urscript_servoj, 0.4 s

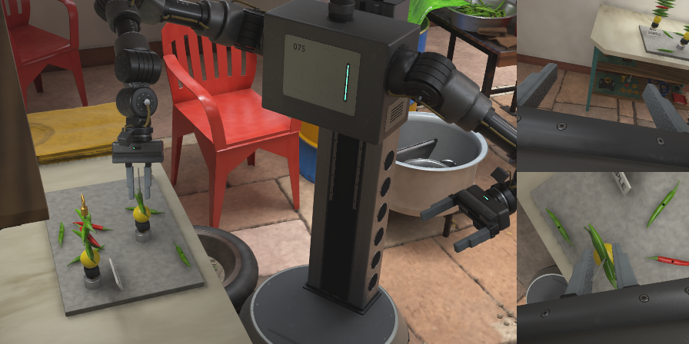R joints 116 29 -126 103 -43 4 -55, 607 -178 143, 31 26 -91, 63 -78 0, 24. L joints -32 50 60 128 -59 14 -113, 397 458 197, 80 -52 -30, -55 -83 -5, 110. Torso joints 674. Camera 1588 829 1040, -70 -49 -52, -58 81 2
servoj([2.0233, 0.5146, -2.1928, 1.7904, -0.7545, 0.0737, -0.9599]) # right
rq_move(198) # right
servoj([-0.5613, 0.8726, 1.0531, 2.2384, -1.0212, 0.2515, -1.9667]) # left
rq_move(0) # left
set_torso([0.674])

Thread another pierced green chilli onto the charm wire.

servoj([2.0372, 0.3739, -2.1613, 1.5771, -0.8910, 0.1718, -0.7383]) # right
rq_move(175) # right
servoj([-0.5608, 0.8733, 1.0528, 2.2406, -1.0211, 0.2498, -1.9646]) # left
